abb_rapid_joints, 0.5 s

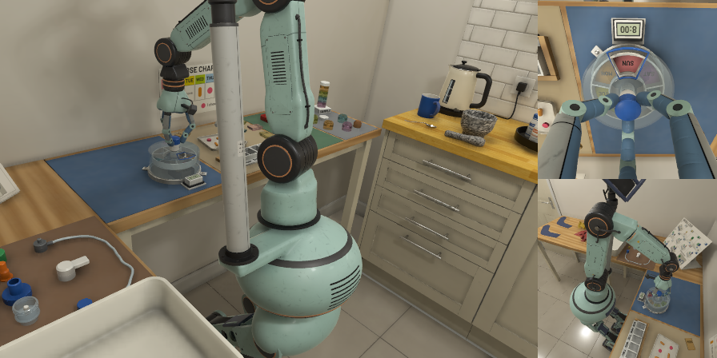R joints -18 -3 121 -4 52 -42, 323 103 112, -1 0 -100, 47 88 0, 28, tips 0 -21 147, 20 10 148, -19 12 148. Torso joints 196. Base. Camera -640 678 582, 62 -63 -47, -68 -73 10
MoveAbsJ [-17.6,-3.4,121.5,-3.7,52.3,-42.5], vmax, fine, tool0;
g_MoveTo 28.5;
Set_thumb [0.0,-21.1,146.8];
Set_index [20.1,10.3,147.6];
Set_middle [-19.4,12.4,147.6];
Set_torso [196.2];
Set_base [0.0,0.0,0.0];

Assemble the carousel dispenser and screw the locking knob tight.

MoveAbsJ [-17.5,-3.7,121.8,-3.6,51.9,19.2], vmax, fine, tool0;
g_MoveTo 11.5;
Set_thumb [0.0,6.0,130.4];
Set_index [-15.9,-7.0,120.3];
Set_middle [13.0,-8.8,121.5];
